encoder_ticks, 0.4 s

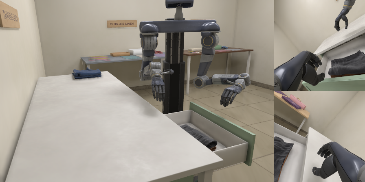R joints -7 -26 -4 134 -9 -53 9, 378 -162 892, 30 1 -95, 95 3 30, 46, tips 15 16 124, 21 77 126, 4 77 125, -12 78 122, -28 80 109. L joints 56 -4 -12 102 69 -96 -81, 388 213 852, 32 -42 -85, -58 62 -53, 27, tips 15 -27 124, 21 -69 125, 4 -69 125, -13 -71 121, -28 -73 109. Torso joints 585. Base. Camera 1574 -318 1301, -96 1 -28, 2 100 -3
1970,1750,2008,3572,1943,1439,2152,46,15,16,124,21,77,126,4,77,125,-12,78,122,-28,80,109,2680,1998,1911,3207,2830,959,1122,27,15,-27,124,21,-69,125,4,-69,125,-13,-71,121,-28,-73,109,585,0,0,2048

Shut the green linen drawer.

1970,1750,2008,3572,1943,1439,2152,46,15,16,124,21,77,126,4,78,126,-12,78,122,-28,80,110,2713,2077,1954,3056,2903,804,1000,32,15,-23,124,21,-70,125,4,-70,125,-13,-72,121,-28,-73,109,585,0,0,2048
